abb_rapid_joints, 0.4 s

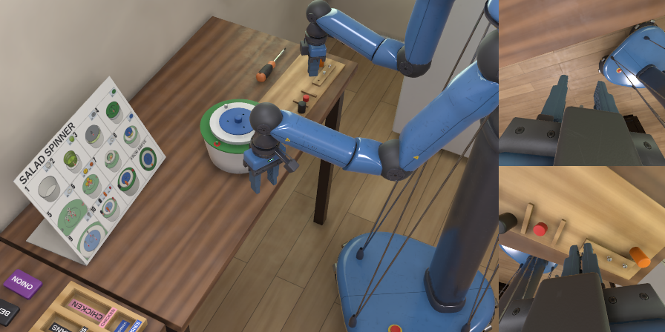R joints 41 -3 104 0 -100 -45, 336 -438 72, 0 -1 -100, 7 -100 1, 8. L joints -12 21 92 0 -113 -47, 540 117 177, 0 0 -100, -86 -51 0, 41. Torso joints 832. Base. Camera 651 1219 1458, -5 -67 -74, -100 6 0
T_ROB_R: MoveAbsJ [40.7,-2.9,103.7,-0.2,-100.5,-44.9], vmax, fine, tool0;
T_ROB_R: g_MoveTo 7.8;
T_ROB_L: MoveAbsJ [-12.1,20.8,92.2,-0.1,-112.9,-47.4], vmax, fine, tool0;
T_ROB_L: g_MoveTo 40.9;
Set_torso [831.7];
Set_base [0.0,0.0,0.0];

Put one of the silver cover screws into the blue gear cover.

T_ROB_R: MoveAbsJ [23.8,2.6,106.1,0.0,-108.5,-27.9], vmax, fine, tool0;
T_ROB_R: g_MoveTo 0.2;
Set_base [-0.1,0.1,0.0];
